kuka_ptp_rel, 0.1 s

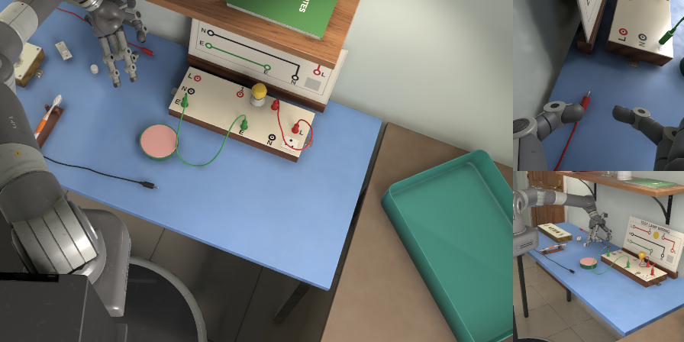R joints -35 94 -76 54 16 93 151, 723 -61 48, -18 -61 -77, -98 16 10, 38, tips 0 -32 158, 30 125 157, 0 30 160, -30 124 157. Torso joints 763. Base. Camera -256 -244 1410, 42 -9 -90, 1 -99 11

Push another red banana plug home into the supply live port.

PTP_REL {A1 -0.63, A2 0.05, A3 0.25, A4 1.31, A5 0.97, A6 -2.55, A7 -0.71}
GRIP(29.0)
SET_thumb({thumb_x 0.0, thumb_y 0.0, thumb_z -1.0})
SET_index({index_x 0.0, index_y -1.9, index_z 1.9})
SET_middle({middle_x 0.0, middle_y -2.0, middle_z -2.0})
SET_ring({ring_x 0.0, ring_y -2.2, ring_z 1.2})
